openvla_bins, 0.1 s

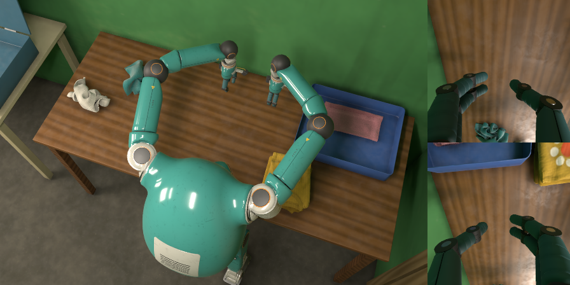R 261 -192 1805, 3 45 89, -37 83 -41, 36, tips 0 -27 146, 12 26 147, -12 26 147. L 66 -256 1854, 3 45 89, -38 83 -41, 36, tips 0 27 146, 12 -26 147, -12 -26 147. Base. Camera 1775, -3 -46 -89

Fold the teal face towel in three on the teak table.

128 128 128 128 128 128 73 128 128 128 128 128 128 128 128 128 128 128 128 128 128 128 72 128 128 128 128 128 128 128 128 128 127 142 129
